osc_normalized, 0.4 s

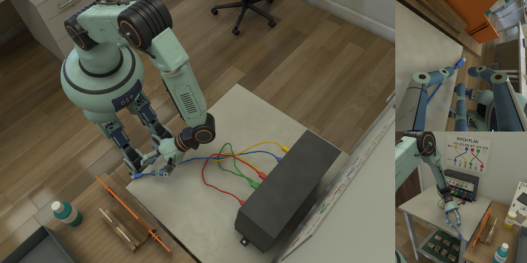R 373 -161 57, -42 -65 -64, -90 20 39, 31, tips 0 -24 147, 20 11 146, -21 12 147. Base. Camera 825 -349 1016, -38 35 -86, 74 67 -5

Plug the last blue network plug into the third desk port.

[-0.084, -0.116, -0.079, 0.000, 0.000, 0.000, 0.56, 0.000, 0.000, 0.000, 0.000, 0.000, 0.000, 0.000, 0.000, 0.000, 0.000, 0.000, 0.000]
